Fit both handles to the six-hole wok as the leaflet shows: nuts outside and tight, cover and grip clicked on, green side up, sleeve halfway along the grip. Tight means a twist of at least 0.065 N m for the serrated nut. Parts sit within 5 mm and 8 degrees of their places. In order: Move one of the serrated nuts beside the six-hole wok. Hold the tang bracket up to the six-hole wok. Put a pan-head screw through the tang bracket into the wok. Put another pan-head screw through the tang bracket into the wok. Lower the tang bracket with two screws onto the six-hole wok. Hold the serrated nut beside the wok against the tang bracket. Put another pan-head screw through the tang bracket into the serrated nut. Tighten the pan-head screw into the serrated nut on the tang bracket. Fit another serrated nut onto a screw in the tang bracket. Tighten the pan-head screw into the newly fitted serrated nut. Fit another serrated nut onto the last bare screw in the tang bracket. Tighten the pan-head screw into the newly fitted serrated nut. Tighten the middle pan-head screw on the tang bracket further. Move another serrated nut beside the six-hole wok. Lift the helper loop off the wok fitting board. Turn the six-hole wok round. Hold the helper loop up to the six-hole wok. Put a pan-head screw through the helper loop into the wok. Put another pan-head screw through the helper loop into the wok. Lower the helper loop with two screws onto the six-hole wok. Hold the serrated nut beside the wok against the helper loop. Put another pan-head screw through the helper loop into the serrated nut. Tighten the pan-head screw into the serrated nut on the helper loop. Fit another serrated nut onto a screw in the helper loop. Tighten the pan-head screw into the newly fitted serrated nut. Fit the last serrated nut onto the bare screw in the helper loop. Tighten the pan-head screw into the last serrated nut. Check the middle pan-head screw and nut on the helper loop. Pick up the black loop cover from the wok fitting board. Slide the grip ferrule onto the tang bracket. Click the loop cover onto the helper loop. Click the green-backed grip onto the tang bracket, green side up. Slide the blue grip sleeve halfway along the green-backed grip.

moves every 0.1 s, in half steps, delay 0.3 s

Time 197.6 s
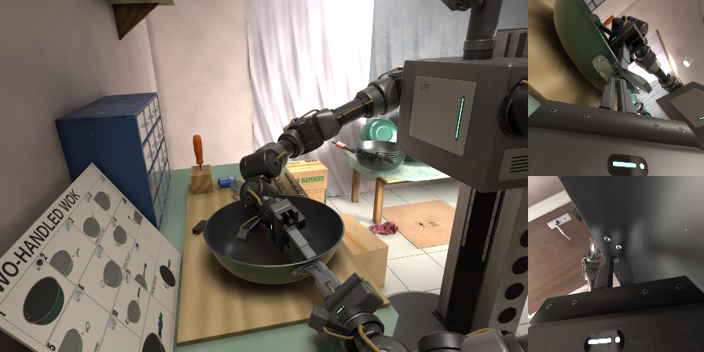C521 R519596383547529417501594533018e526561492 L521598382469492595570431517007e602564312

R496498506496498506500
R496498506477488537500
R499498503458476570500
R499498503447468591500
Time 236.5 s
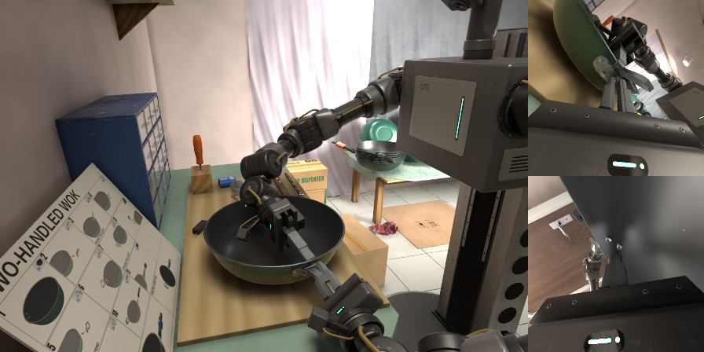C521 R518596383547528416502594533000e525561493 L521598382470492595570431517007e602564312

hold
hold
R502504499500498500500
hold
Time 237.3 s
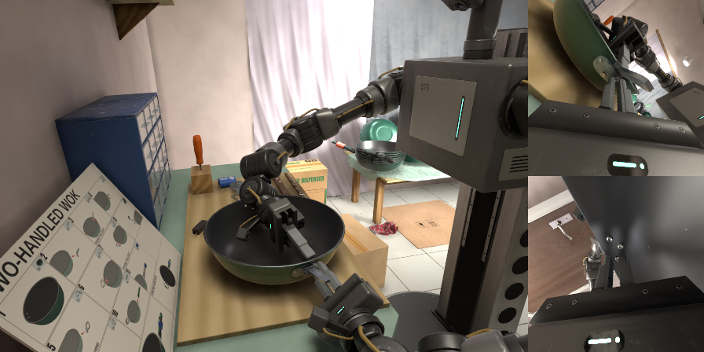C521 R518596383547528417502594533012e525561493 L521598382470492595570431517007e602564312

R496500502450472587500
R498500501444468594500
R499500503444468594500
R499500503444468594500
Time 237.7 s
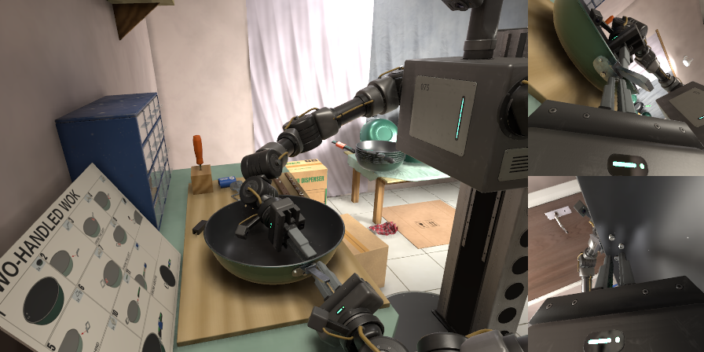C521 R519596384547528417483596523012e524560494 L521598382470492595571431517007e602564312

R499500503444468594500
R500498500444468594500
R500500500444468594500
R498500501444468594500
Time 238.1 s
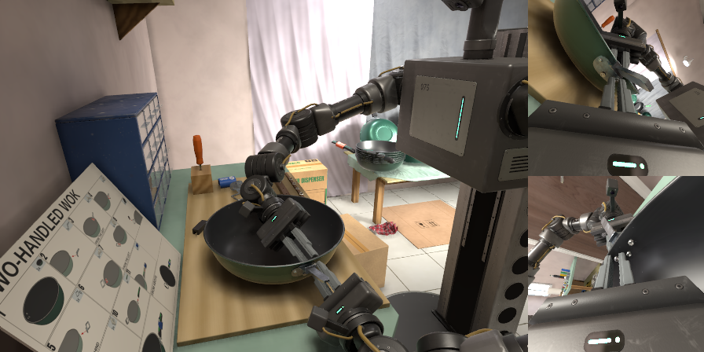C521 R518596384547529417426564480012e523557496 L521598382470492595570431517007e602564312

R501500502445468591500
R500498500444468594500
R500500500444468594500
R500500500444468594500
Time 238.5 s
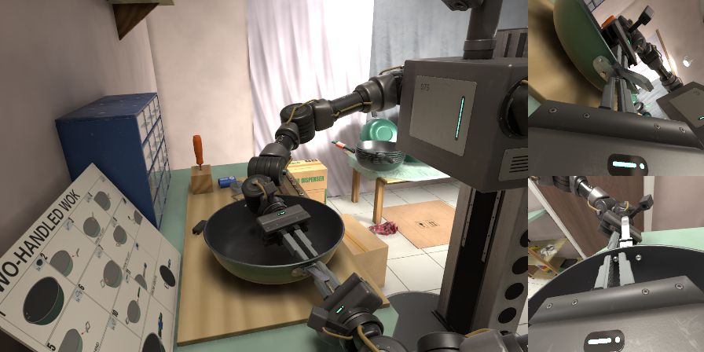C521 R518596384547529417414493449012e522553496 L521598382470492595570431517007e602564312

R500500500444468594500
R500500500444468594500
R501500497458476570500
R503502497480488533500
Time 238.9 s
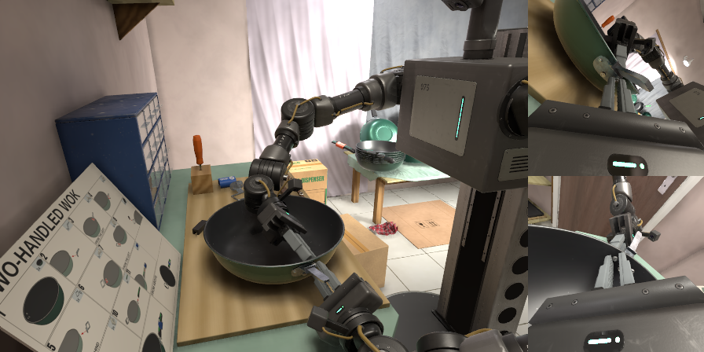C521 R518596384547528416455426450012e521549494 L521598382470492595570431517007e602564312

R505502496
hold
R504502494502500499488
hold
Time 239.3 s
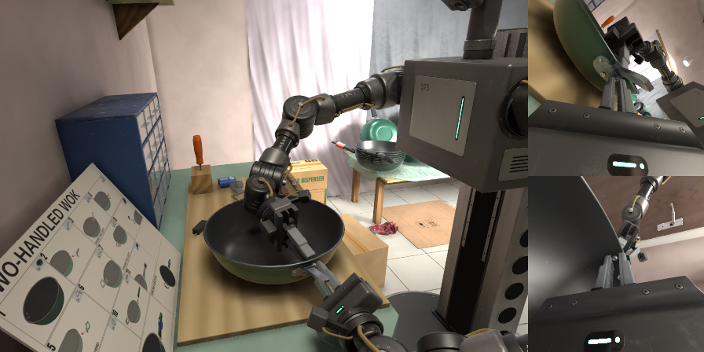C521 R518596384547528416505404471012e522548492 L521598382470492595570431517007e602564312

hold
hold
R505500496499500498500
hold
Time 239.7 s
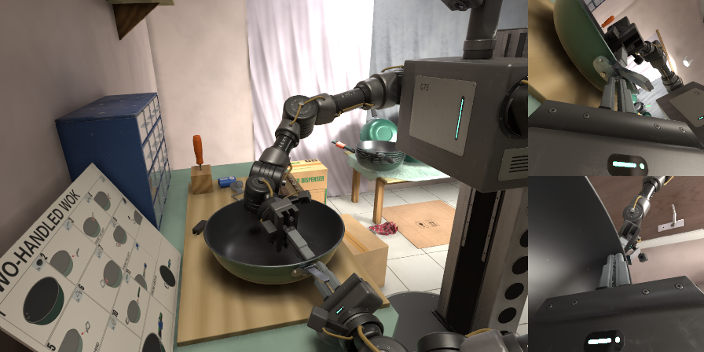C521 R518596383547529417506405470000e522547492 L521598382469492595570431517007e602564312

hold
R505500496501500497512
hold
hold
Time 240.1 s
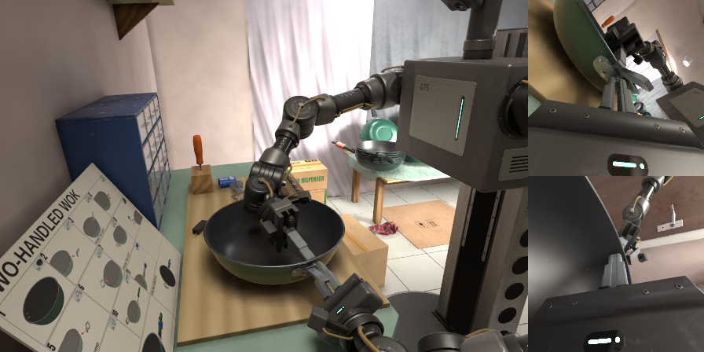C521 R518596383547528417506405471000e522548492 L521598382469492595570431517007e602564312

hold
hold
R501504502
R500502504
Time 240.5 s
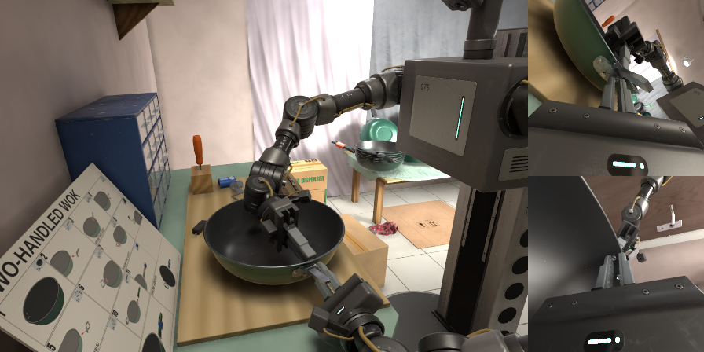C521 R519596383548528417505404471012e522548491 L521598381469492595570431517007e602564312

hold
hold
R501502497
R504502494
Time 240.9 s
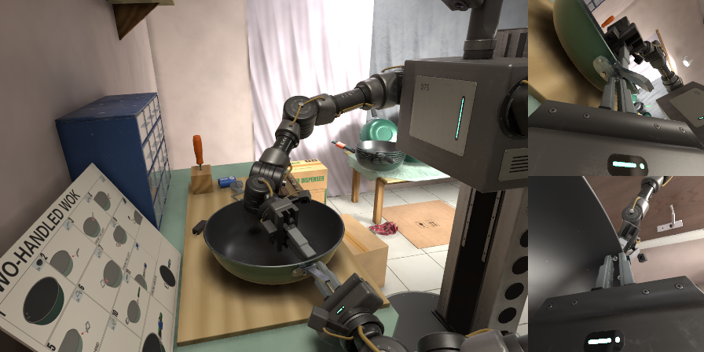C521 R519596384548528417505405471012e522548492 L521598382469492595570431517007e602564312

hold
hold
R502502495500500500488
hold
hold
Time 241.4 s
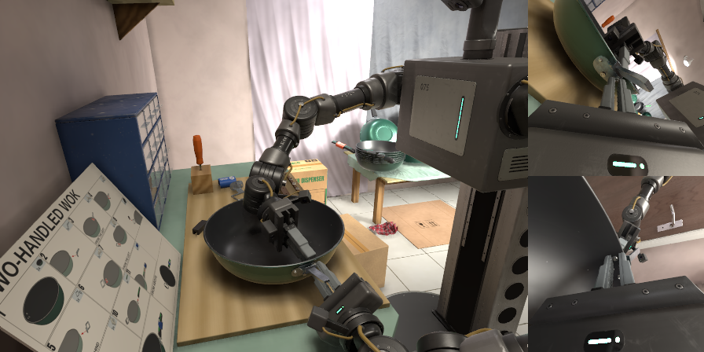C521 R519596384548528417505405471012e522548492 L521598382469492595570431517007e602564312

hold
R505498496505504491500
R505498496524514460500
R504498494543526425500
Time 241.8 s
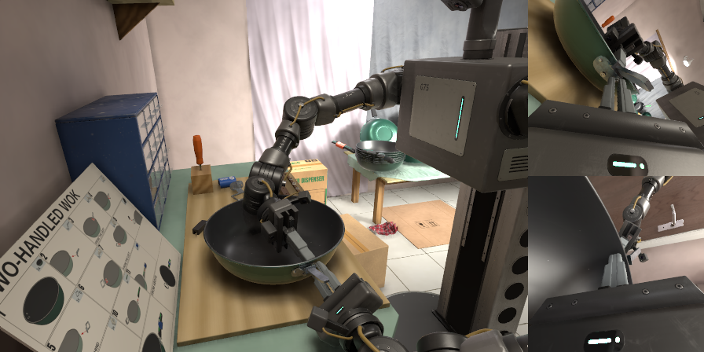C521 R518596384548528417505405470000e522548492 L521598382469492595570431517007e602564312

R505500496552532408500
R505500496553532405500
R506498495555532404500
R506498495555532404500
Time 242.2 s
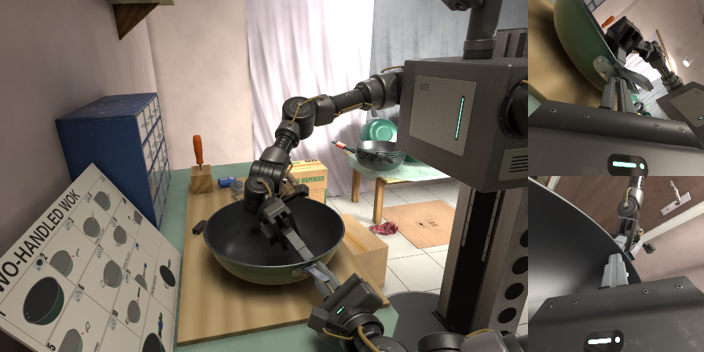C521 R518596383547529417469417454000e522548493 L521598381469492595570431517007e602564312

R507496497555532404500
R507496497554532402500
R506498495555532404500
R505498496555532404500
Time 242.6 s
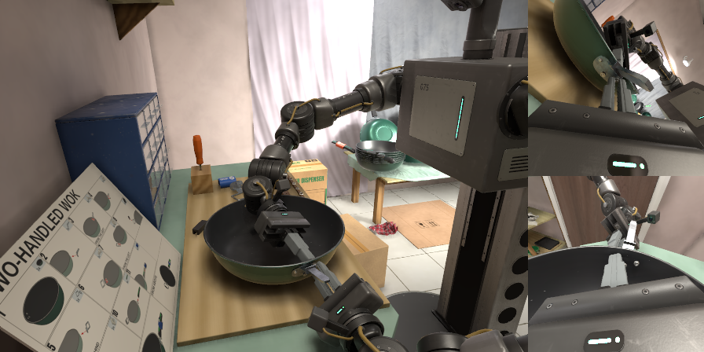C521 R518597383547529416423466445000e522552495 L521598381470492595571431517007e602564312

R505498496555532404500
R505498496555532404500
R505500496555532404500
R505500496556532406500
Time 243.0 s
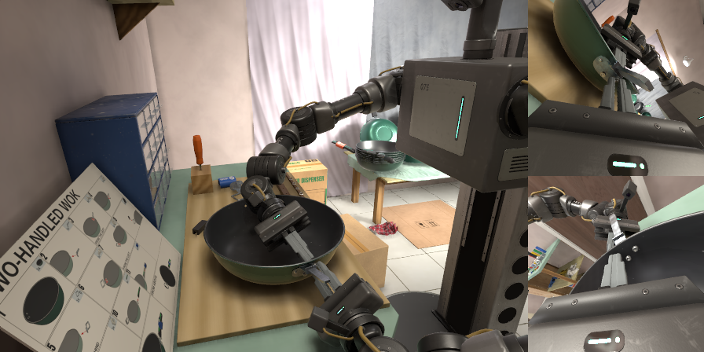C521 R518596383547528416418550471000e522555496 L521598381470492595570431517007e602564312

R505498497557532403500
R505498497550530413500
R505498497532518445500
hold
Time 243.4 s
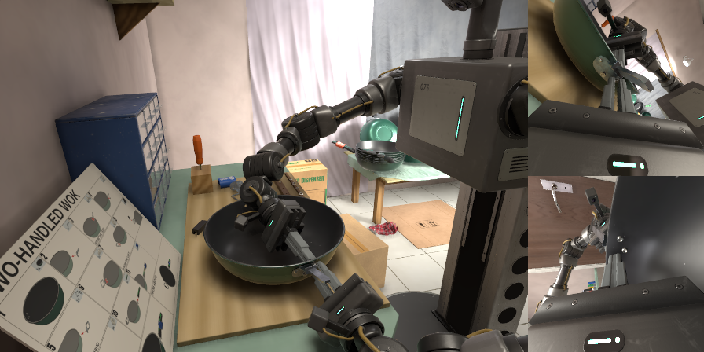C521 R518596383547529417467593514000e524559494 L521598381470492595570431517007e602564312

hold
hold
R505500496499500498512
hold
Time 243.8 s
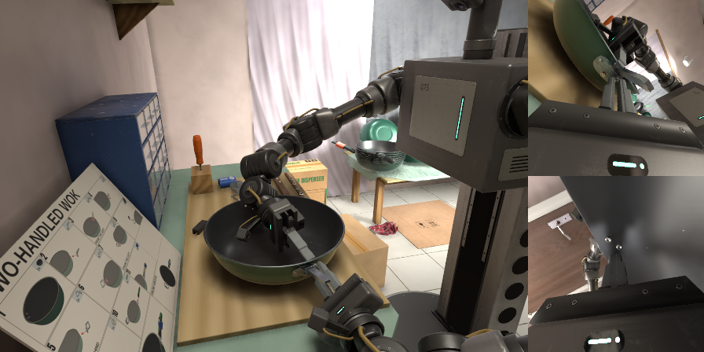C521 R518596383547529417501594533000e525561493 L521598381470492595570431517007e602564312

hold
L497500503
R502504499
R501502502
R499502503492496512500
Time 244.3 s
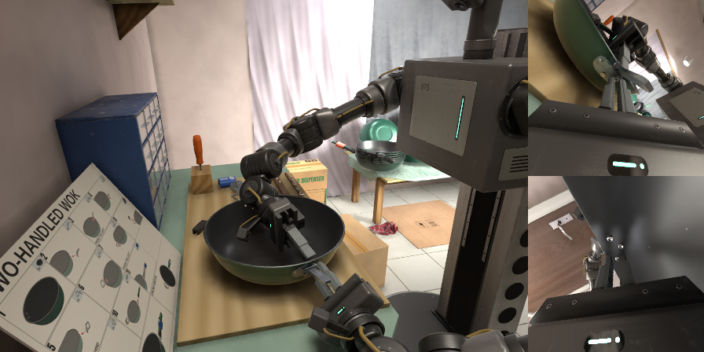C521 R519596383547528416502594533012e525561493 L521598381470492595570431517007e602564312

R499502503473484546500
R498502501457474577500
R498500501448470592500
R498500501444468594500
R499500503444468594500
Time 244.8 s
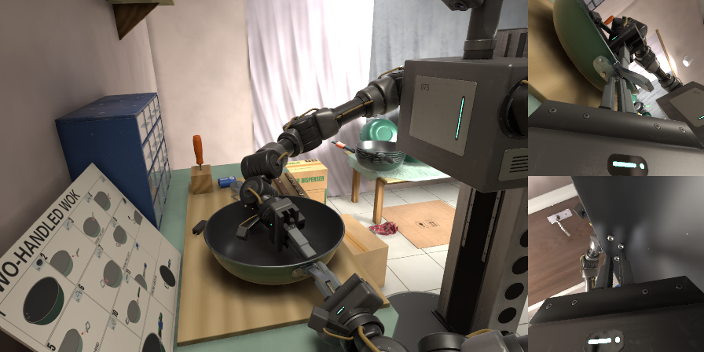C521 R519596383547528417489596526012e525561494 L521598381470492595571431517007e602564312

R499500503444468594500
R499498503444468594500
R498500501444468594500
R498500501444468594500
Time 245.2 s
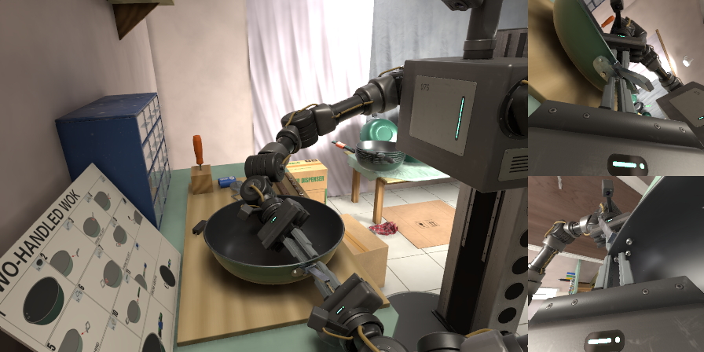C521 R519596383547529417430570484012e523557496 L521598382470492595571431517007e602564312

R500500500444468592500
R500498500444468594500
R501500502444468594500
R501500502444468594500
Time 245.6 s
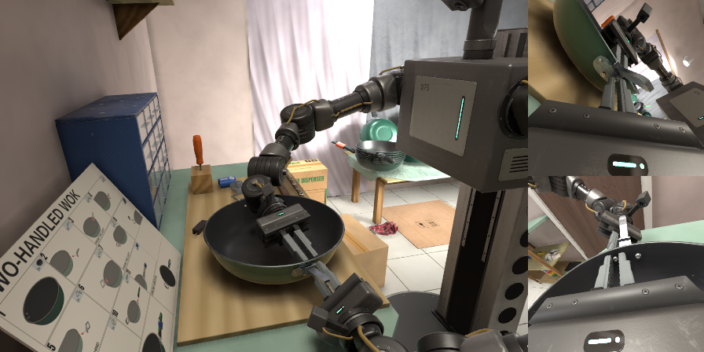C521 R518596384547529416413500451012e522553496 L521598382470492595571431517007e602564312

R500500500446468593500
R500500500446468593500
R499500498450470583500
R503502497470482549500
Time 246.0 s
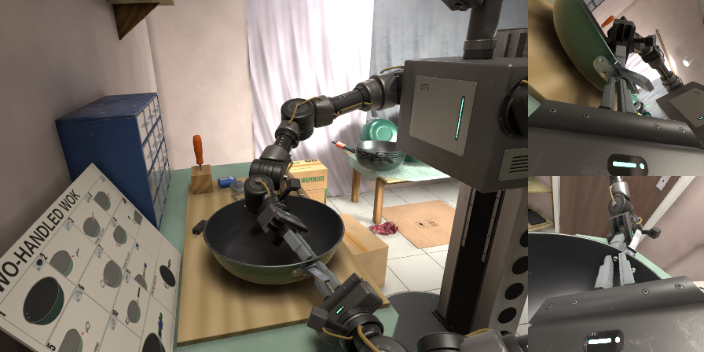C521 R518596384547528416449431448012e521550495 L521598382470492595571431517007e602564312

R506502493
hold
R504502494501500497488
hold
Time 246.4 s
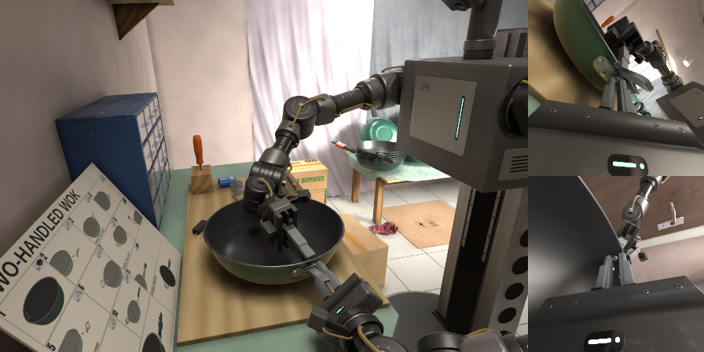C521 R518596384548528417502405469012e522548492 L521598382470492595570431517007e602564312

hold
hold
hold
hold
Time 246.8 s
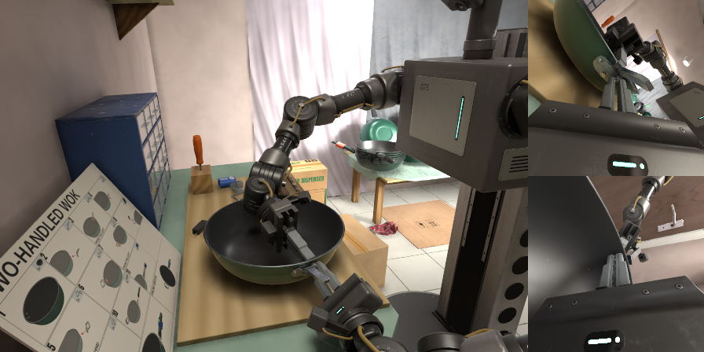C521 R518597383548528417505405471000e522548491 L521598381470492595571431517007e602564312

R506498495499502498512
hold
hold
hold
hold
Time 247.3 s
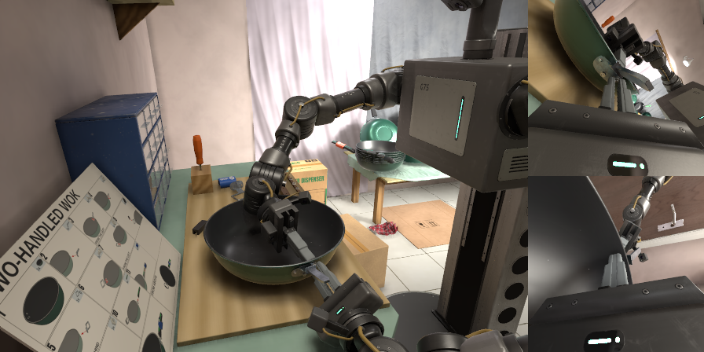C521 R518597383547528416505405471000e522548491 L521598381469492595571431517007e602564312

R502504499
R499502503
hold
R501502502502500499500
R502500499
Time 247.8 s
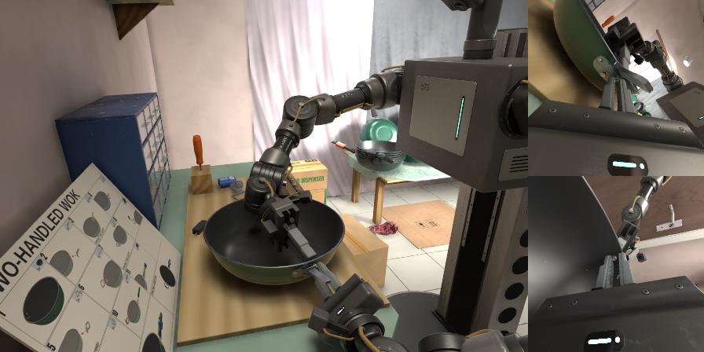C521 R519596383547528416505404471012e522548492 L521598381469492595570431517007e602564312

R504502494
hold
hold
hold
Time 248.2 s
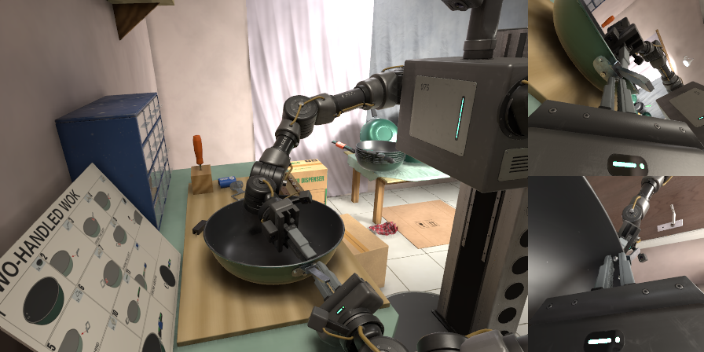C521 R519596383547528416505405471012e522547492 L521598382469492595571431517007e602564312

R502500499500500500488
hold
hold
hold
R501498497501500497500
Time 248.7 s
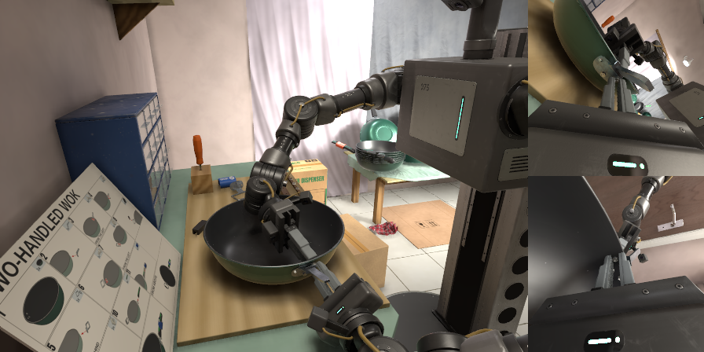C521 R519596383547528416505405470012e522548491 L521598382470492595571431517007e602564312

R501498497517510470500
R501498497538522434500
R501498497551532410500
R501498497555534404500
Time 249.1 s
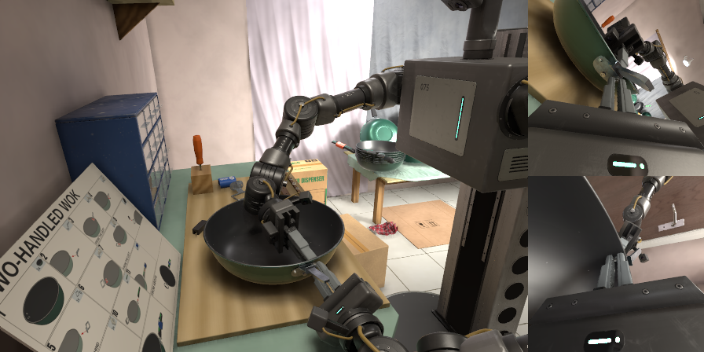C521 R519597383547529417503405469007e522548491 L521598382470492595570431517007e602564312

R501498497557534403500
R501498497555534404500
R502498499556534401500
R502496499556534401500
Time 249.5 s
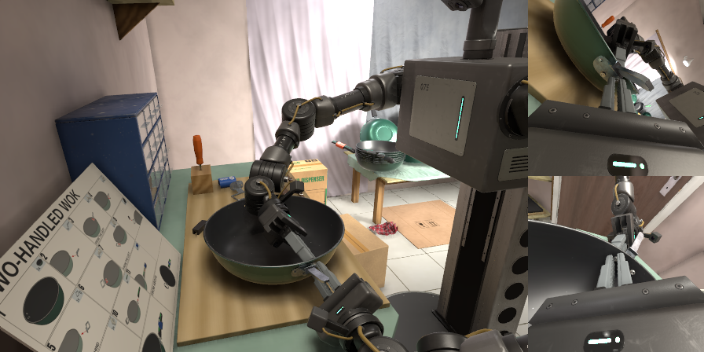C521 R519597383547529417444437446007e522550493 L521598381469492595570431517007e602564312

R502498499556534401500
R501498497555534404500
R501500497557534403500
R502500499557532403500
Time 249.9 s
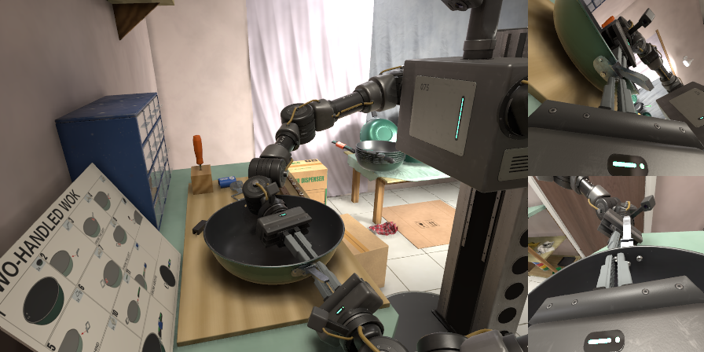C521 R519597383547529417412508453007e522553495 L521598381469492595570431517007e602564312

R502500499555532404500
R502500499555534404500e510528489
R504500498557534403500
R504500498556532406500
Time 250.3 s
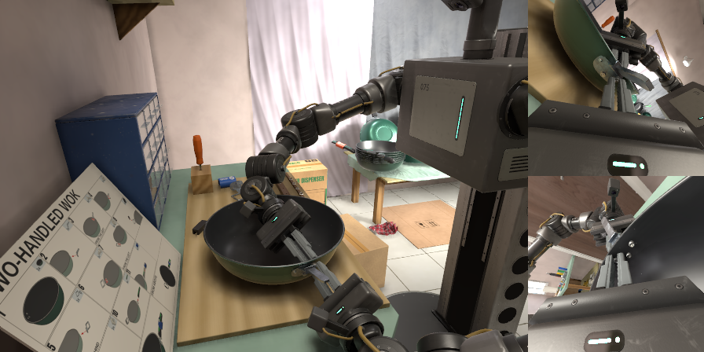C521 R519596383547528417434574488008e523557495 L521598382469492595570431517007e602564312

R504498498538520434500
R504498498518508467500
hold
hold
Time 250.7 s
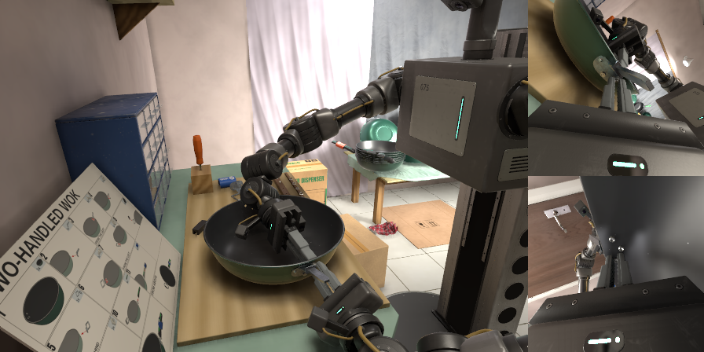C521 R518597383547529416493595529007e525561493 L521598382469492595570431517007e602564312

L498500501493498510500
L498500501489494518500
L498500501485492525500e499480494
L498500501484490527500
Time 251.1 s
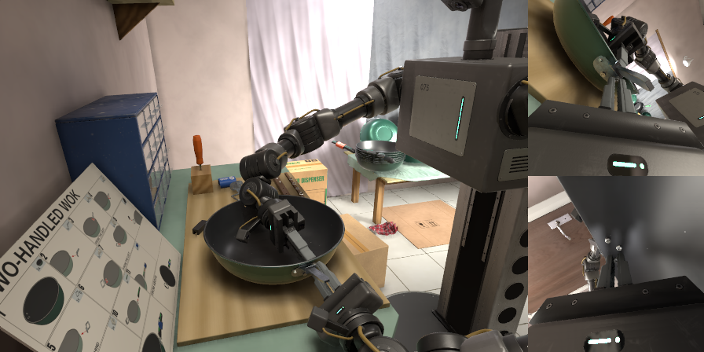C521 R518597383547529417501594533007e526561491 L521598382470492595571431517007e602564312

L498500501486492526500
L498500501486492526500
L498500501485492525500
L498500501487492524500
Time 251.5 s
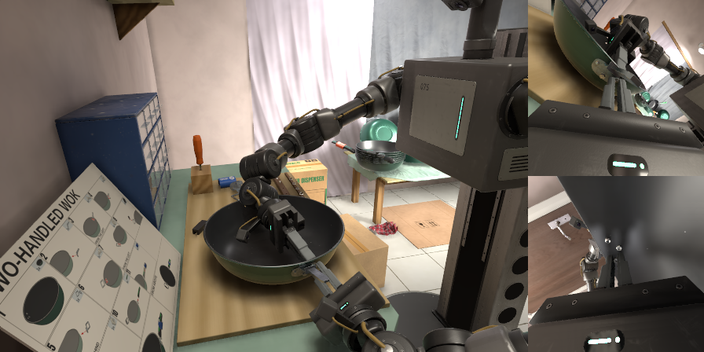C521 R518597383547529417501594533007e526561491 L520598381465496594580446527007e602561311

L498500501491494515500
hold
hold
L498500501492496512500
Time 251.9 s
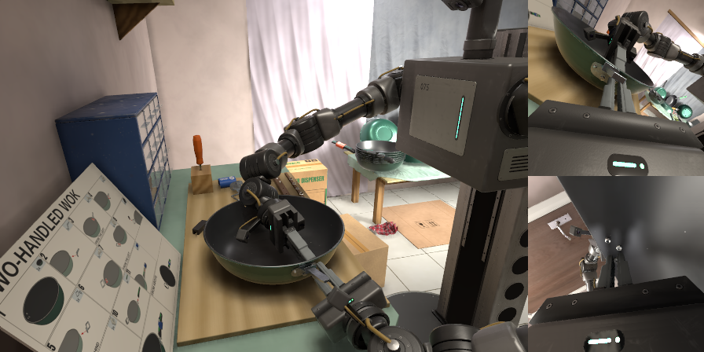C521 R518597383547529417501594533007e526561491 L520598381461498592586462535007e603559310

L498500501485492525500
L497500499481490531500
L497500499483490530500
L497500499483490530500
